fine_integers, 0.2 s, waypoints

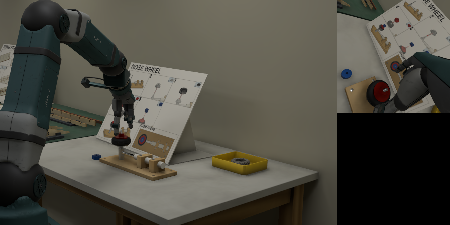R 530 332 957, 0 0 -100, 83 56 0, 58, tips 17 -1 124, 14 101 125, 7 43 74. Base. Camera -364 -1057 1314, 60 78 -18, 80 -61 2
53050,33209,95665,14785,27701,-3,5812,1680,-124,12372,1409,10051,12476,658,4325,7368,0,0,0

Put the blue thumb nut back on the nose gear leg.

53048,33206,95666,14777,27719,8,7140,1489,-1252,12307,1507,10520,12382,657,4374,7357,4,0,-4
